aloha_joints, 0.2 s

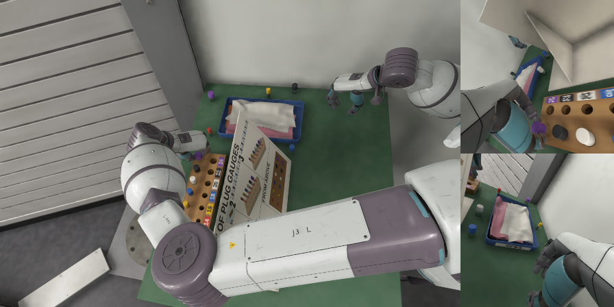R joints 8 23 -27 137 1 -92 30, 443 -101 88, 0 -1 -100, 100 9 0, 36, tips 21 29 154, 30 86 154, 6 86 154. L joints 75 55 -84 73 124 -65 -109, 692 354 61, 21 -10 -97, 29 96 -3, 7, tips 22 -39 153, 25 -76 154, 9 -55 79. Torso joints 555. Base. Camera 122 564 945, 47 -27 -84, -68 -72 -14
[1.301, 0.958, -1.459, 1.274, 2.156, -1.127, -1.906, 0.06, 0.022, -0.039, 0.153, 0.025, -0.076, 0.154, 0.009, -0.055, 0.079, 0.138, 0.393, -0.466, 2.399, 0.020, -1.608, 0.525, 0.31, 0.021, 0.029, 0.154, 0.030, 0.086, 0.154, 0.006, 0.086, 0.154, 0.555, 0.000, 0.000, 0.000]

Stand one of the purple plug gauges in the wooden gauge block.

[1.295, 0.956, -1.458, 1.271, 2.155, -1.123, -1.910, 0.00, 0.025, -0.060, 0.146, 0.028, -0.056, 0.146, 0.009, -0.055, 0.079, 0.138, 0.393, -0.466, 2.400, 0.020, -1.608, 0.525, 0.31, 0.022, 0.029, 0.153, 0.030, 0.086, 0.155, 0.006, 0.086, 0.155, 0.555, 0.000, 0.000, 0.000]
